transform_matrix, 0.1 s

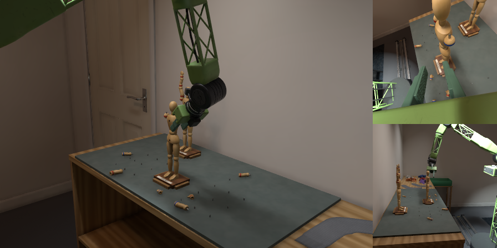R 784 138 1106, -12 72 -68, 99 16 0, 36. Base. Camera 265 -1009 1487, 42 86 -28, 90 -43 1
matrix: -0.112 0.987 -0.118 0.784 0.671 0.162 0.723 0.138 0.733 0.002 -0.681 1.106; gripper: 0.036
base: 0.000 0.000 0.000

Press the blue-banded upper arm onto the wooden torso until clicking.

matrix: -0.182 0.967 -0.180 0.770 0.691 0.256 0.676 0.102 0.700 -0.001 -0.714 1.054
